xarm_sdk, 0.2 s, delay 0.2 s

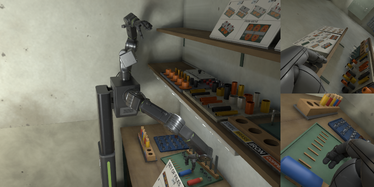R 391 -369 865, -12 11 -99, -14 98 13, 46, tips 13 10 105, 20 68 105, 5 69 105, -8 33 56, -17 33 50. L 180 -84 1701, 30 -53 -80, -18 79 -59, 81, tips 13 10 103, 18 -89 104, 3 -90 105, -11 -90 102, -24 -88 86. Base. Camera -227 -1563 1816, 23 92 -32, 97 -25 -2
right.set_servo_cartesian([391.4, -369.1, 865.5, 172.7, -5.9, -170.9])
right.set_gripper_position(483)
right.move_thumb(12.5, 10.1, 104.7)
right.move_index(19.8, 68.0, 105.0)
right.move_middle(5.0, 68.8, 105.3)
right.move_ring(-7.9, 33.4, 55.7)
right.move_little(-17.5, 33.1, 50.2)
left.set_servo_cartesian([180.0, -84.3, 1700.9, -143.5, 7.8, -161.1])
left.set_gripper_position(850)
left.move_thumb(12.6, 10.3, 103.3)
left.move_index(17.7, -89.0, 104.3)
left.move_middle(3.3, -89.5, 105.3)
left.move_ring(-10.5, -90.1, 102.1)
left.move_little(-23.7, -87.9, 85.7)
base.move(0.0, 0.0, 0.0)

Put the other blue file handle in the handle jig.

right.set_servo_cartesian([387.9, -365.6, 832.5, 172.9, -5.5, -169.9])
right.set_gripper_position(360)
right.move_thumb(12.6, 16.2, 104.7)
right.move_index(19.8, 61.5, 105.1)
right.move_middle(5.0, 62.2, 105.3)
right.move_ring(-7.9, 33.4, 55.8)
right.move_little(-17.3, 33.1, 50.3)
left.set_servo_cartesian([180.0, -84.3, 1701.0, -143.5, 7.7, -161.1])
base.move(0.1, 0.0, 0.0)
